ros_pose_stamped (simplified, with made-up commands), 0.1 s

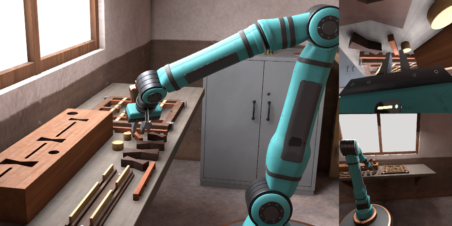R 503 -139 45, 24 -56 -80, 92 40 0, 21. Camera 369 1407 546, 2 -96 -28, -100 -2 1
pose: {position: {x: 0.5029, y: -0.1386, z: 0.0451}, orientation: {x: 0.518, y: 0.794, z: -0.176, w: 0.267}}
gripper: {position: 0.0210}

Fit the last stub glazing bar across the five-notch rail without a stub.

pose: {position: {x: 0.5018, y: -0.1393, z: 0.0431}, orientation: {x: 0.517, y: 0.794, z: -0.177, w: 0.267}}
